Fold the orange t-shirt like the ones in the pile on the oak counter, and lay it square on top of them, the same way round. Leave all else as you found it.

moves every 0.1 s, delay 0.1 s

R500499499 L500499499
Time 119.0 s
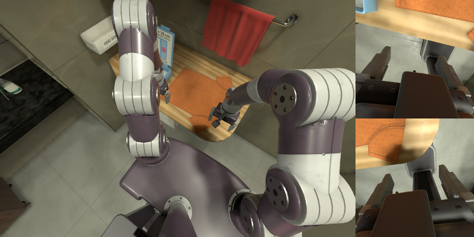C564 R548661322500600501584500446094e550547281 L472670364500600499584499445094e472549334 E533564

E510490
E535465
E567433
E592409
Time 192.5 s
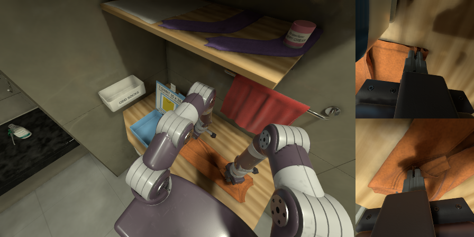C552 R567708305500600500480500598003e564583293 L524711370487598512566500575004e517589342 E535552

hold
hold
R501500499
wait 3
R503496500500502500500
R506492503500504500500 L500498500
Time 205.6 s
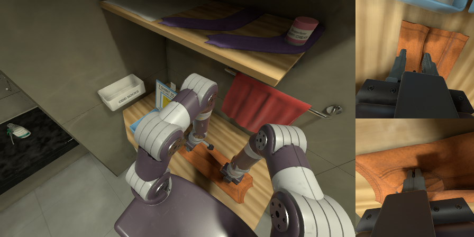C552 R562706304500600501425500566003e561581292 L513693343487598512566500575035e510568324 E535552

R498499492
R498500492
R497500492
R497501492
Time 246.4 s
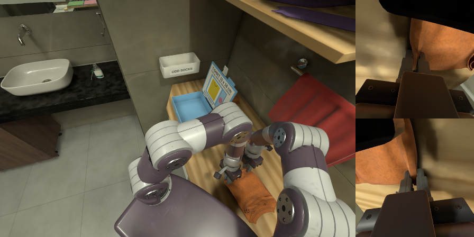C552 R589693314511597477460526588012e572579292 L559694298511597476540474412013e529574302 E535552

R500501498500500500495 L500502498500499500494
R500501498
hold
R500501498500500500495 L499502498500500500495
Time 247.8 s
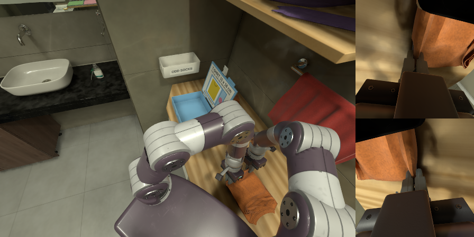C552 R590688311510597479457523587007e572573288 L560689296510597479542476413008e527569299 E535552

R503467492503502502500 L501469493504502502500
R503468494504502502500 L501469496504503502500
R503469495504503502500 L501470498504503502500
R503470496503503502500 L501471498504503502500
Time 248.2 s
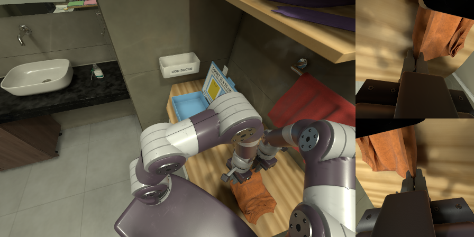C552 R592674308507599485459517590007e572561279 L561676294508598484540483410008e524558294 E535552

R503470496504503502500 L501471499504503503500
R503471497504504502500 L501471501504504503500
R503472498504505502500 L500472503505504502500
R504471500504506501500 L501473505505506502500
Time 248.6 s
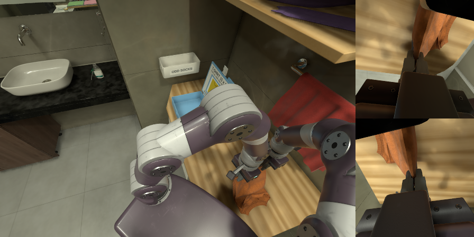C552 R593662306504599490463510592007e572553271 L562663294504599490536489407008e519550291 E535552

R506471501505508501500 L502472508505508502500
R508471502505510502500 L504472513505510502500
R509471503505513502500 L505471518506513502500
R510472505506515501500 L507472522506515502500
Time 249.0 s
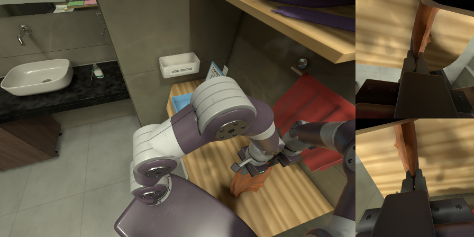C552 R596650307501600497474503597007e571546263 L563651298501600497526497403008e514545289 E535552

R511473506506516500500 L507474524507515501500
R511475507506516500500 L508476525507516501500
R511477508506516500500 L510477526507516501500
R511480509507516500500 L511480526508516500500
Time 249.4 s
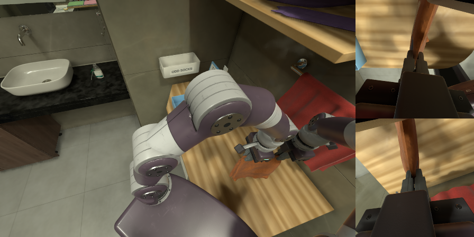C552 R601638309500600506497494600007e570542257 L567640308500600506503506400008e511543290 E535552

R511484509507515499500 L511483527508515499500
R511486510507514498500 L512486527508514499500
R510486513508514498500 L513487528509513498500
R511488515508513498500 L514488530509513498500
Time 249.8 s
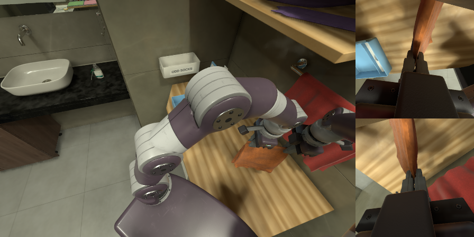C552 R606631313503599516519483597007e570541254 L573632320503599516481516403008e512543293 E535552

R511489517508513497500 L515489532509514497500
R512491519509513496500 L516491535510514496500
R511492520509513495500 L516493534510513496500
R508495516507511496500 L513495528508510497500
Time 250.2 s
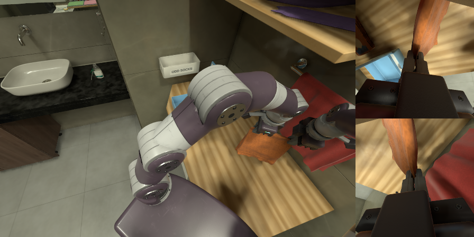C552 R611627321511596527537471588007e570540254 L580628333511596527463529412007e514544296 E535552

R505497511505507497500 L509497520505507497500
R503498505503504498500 L504499510503504498500
hold
R499499499 L499499499
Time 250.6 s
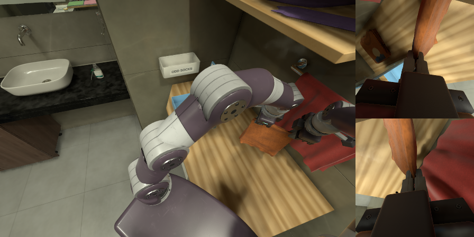C552 R614625326518593533546463581007e570541255 L584627342518593532454537419007e515546298 E535552

hold
hold
hold
hold
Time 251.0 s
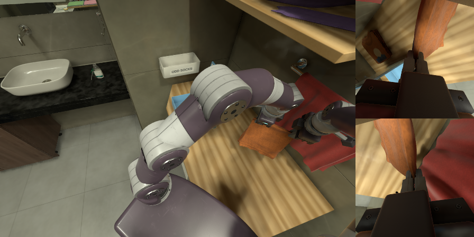C552 R614625326518593533546462580007e570541255 L585627343518593533454537419007e515546298 E535552

hold
hold
hold
hold
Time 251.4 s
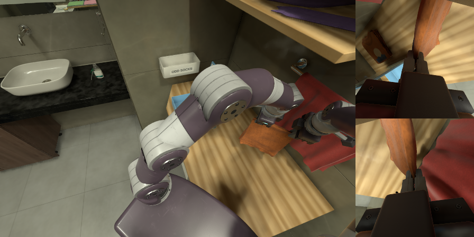C552 R614625326518593533546462580007e570541255 L585627343518593533454537419007e515546298 E535552

hold
hold
hold
hold
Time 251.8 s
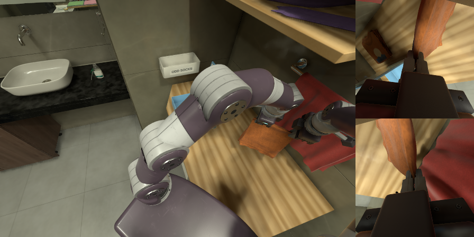C552 R614625326518593533546462580007e570541255 L585627343518593533454537419007e515546298 E535552

hold
hold
hold
hold
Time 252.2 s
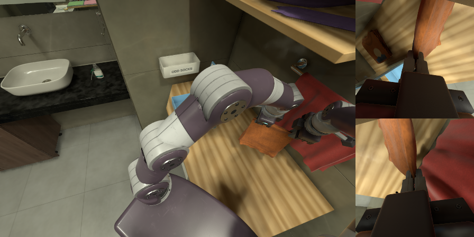C552 R614625326519593533546462580007e570541255 L585627343518593533454537419007e515546298 E535552

hold
hold
hold
hold
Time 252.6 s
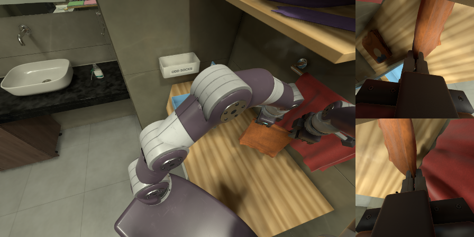C552 R614625326519593533546462580007e570541255 L585627343518593533454537419007e515546298 E535552

hold
hold
hold
hold
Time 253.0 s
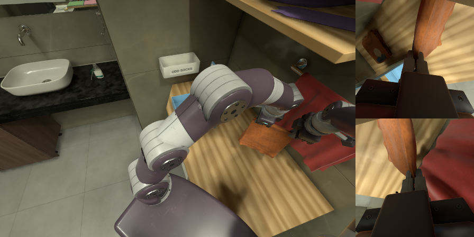C552 R614625326519593533546462580007e570541255 L585627343518593533454537419007e515546298 E535552

R500499503501502499500 L500498506501502499500
R500497509502504499500 L502497515502504498500
R500495517503507498500 L505495526503507498500
R501494524503509497500 L506494533504509498500
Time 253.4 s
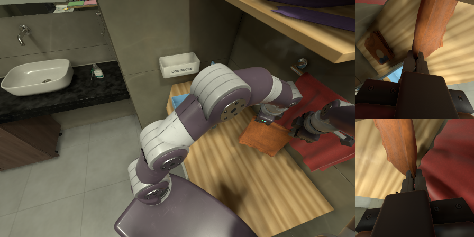C552 R614625329520592534548461578007e570541256 L585626346521592533452539421007e515546300 E535552

R500493527503509497500 L505493536505509497500
R497493527503509497500 L503493537504509497500
R495494526503508497500 L501493535504508497500
R494494527503508497500 L499493535503507497500
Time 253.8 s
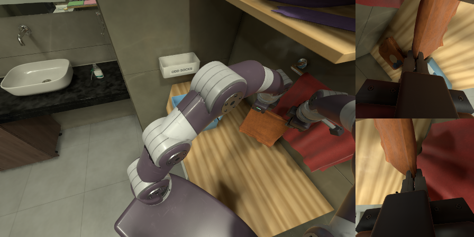C552 R614622339528590535556456569007e569544262 L588624360528590534443544431007e516548306 E535552

R494494527503507497500 L498494535503507497500
R493494528502507497500 L498494535503507497500
R492495529502506498500 L497494535503506498500
R491495529502506498500 L495494535502506498500
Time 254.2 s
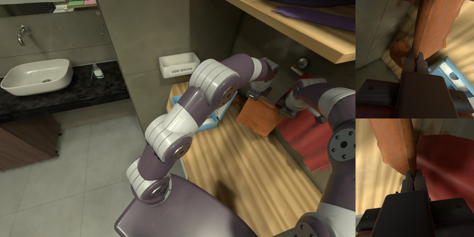C552 R612620352535587535562451561007e568548270 L589621375535587534438549439007e516551314 E535552

R491496529501505498500 L494495535502505498500
R490496528501504498500 L493495533502504498500
R491497522501503499500 L494496526501503499500
R493497515500502499500 L495496518501502499500
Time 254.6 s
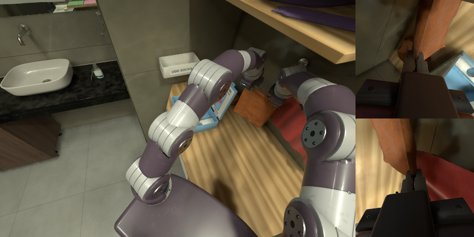C552 R608618364539586533566449555007e567555280 L587619389539586533434551445007e515557322 E535552

R496499506500501499500 L497498508
R499499500
hold
hold
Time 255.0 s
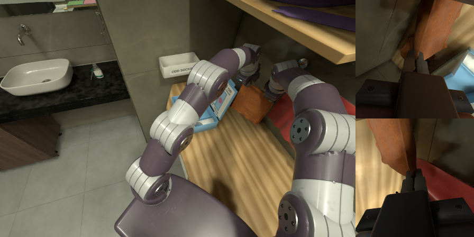C552 R606617369540585533566448554007e566558283 L586619394540586532433551446007e515559325 E535552

L499499500
hold
hold
hold
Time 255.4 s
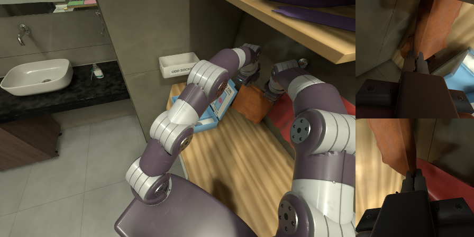C552 R607617369540585533566448554007e566558283 L585619394540586532433552446007e515559325 E535552

B501501500
B504507496
B511518489
B520530482
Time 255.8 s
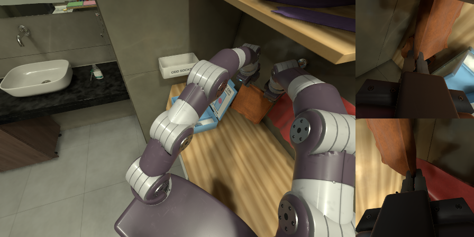C552 R606617369540585533566448553007e566558284 L585618395540586533433552446007e515559326 E535552

B527539477
B531545473
B533548471
B532547472
